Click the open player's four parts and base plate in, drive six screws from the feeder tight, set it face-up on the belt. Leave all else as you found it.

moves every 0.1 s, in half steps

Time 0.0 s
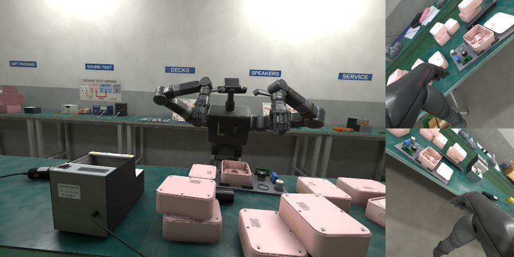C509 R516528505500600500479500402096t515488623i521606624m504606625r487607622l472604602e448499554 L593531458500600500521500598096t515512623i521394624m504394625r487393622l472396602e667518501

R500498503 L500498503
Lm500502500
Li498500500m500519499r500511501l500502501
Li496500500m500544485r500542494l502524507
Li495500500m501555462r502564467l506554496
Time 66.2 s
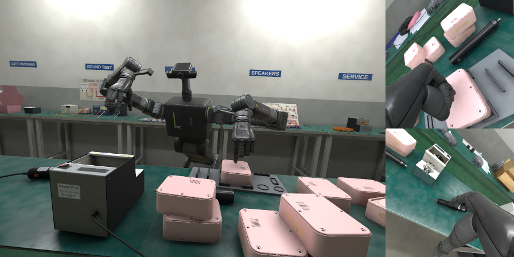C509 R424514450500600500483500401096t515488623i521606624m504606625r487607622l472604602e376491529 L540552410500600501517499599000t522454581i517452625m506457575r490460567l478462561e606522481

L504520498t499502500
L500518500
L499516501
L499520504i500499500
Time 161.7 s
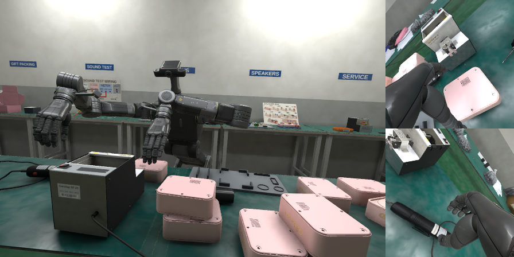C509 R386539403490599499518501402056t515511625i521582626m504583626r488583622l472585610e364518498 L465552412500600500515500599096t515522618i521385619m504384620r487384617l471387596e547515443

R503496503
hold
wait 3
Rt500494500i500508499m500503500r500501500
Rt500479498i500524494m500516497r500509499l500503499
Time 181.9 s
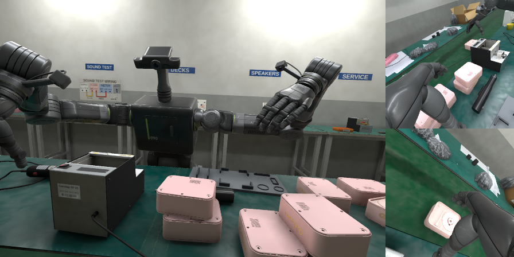C509 R412533324500600499483499401096t515481619i521613620m504613621r487613618l472611597e372513408 L547515370457589512559517579096t515520618i521386619m504386621r487385617l472389597e601523441

R519466551
R509482529
R502492513
hold
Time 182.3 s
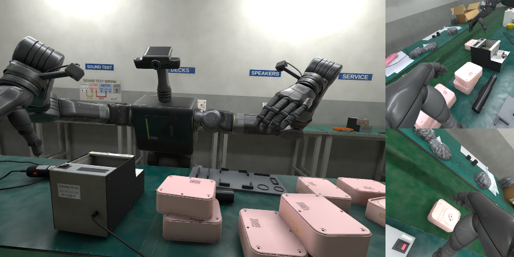C509 R414530329500600499483499401096t515481619i521613620m504613621r487613618l472611597e370512409 L547515370457589512559517579096t515520618i521386619m504386621r487385617l472389597e601523441

hold
hold
hold
hold
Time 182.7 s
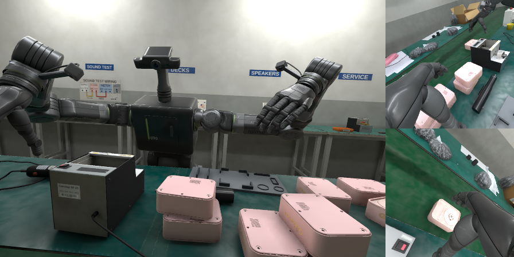C509 R414530329500600500483500401096t515481619i521613620m504613621r487613618l472611597e370512409 L547515370457589512559517579096t515520618i521386619m504386621r487385617l472389597e601523441

hold
hold
hold
hold
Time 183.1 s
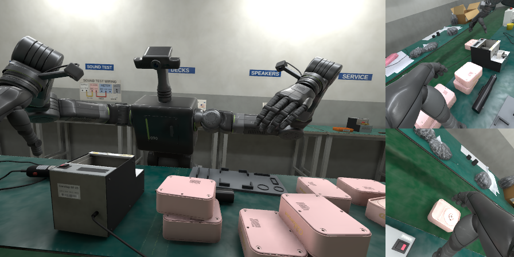C509 R414530329500600500483500401096t515481619i521613620m504613621r487613618l472611597e370512409 L547515370457589512559517579096t515520618i521386619m504386621r487385617l472389597e601523441

done
